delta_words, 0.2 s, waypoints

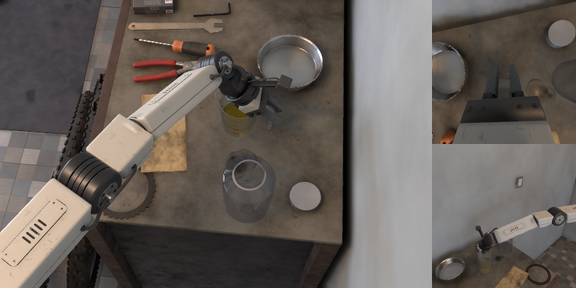R 106 1049 612, 66 74 -10, -16 0 -99, 19. Camera 1136, -2 89 46, 100 2 0

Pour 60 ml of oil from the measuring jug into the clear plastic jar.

R away 1 tipaway 0 close 18
